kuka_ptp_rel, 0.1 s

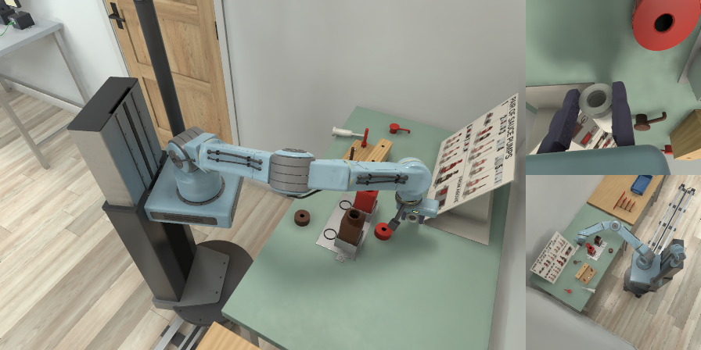R joints 36 68 60 72 -75 70 -68, 721 -77 63, 17 11 -98, -94 30 -13, 36. Torso joints 569. Base. Camera 434 -776 925, -14 68 -72, 99 15 -4

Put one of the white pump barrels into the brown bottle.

PTP_REL {A1 0.12, A2 -0.84, A3 0.01, A4 -2.42, A5 3.86, A6 3.96, A7 5.34}
GRIP(26.5)
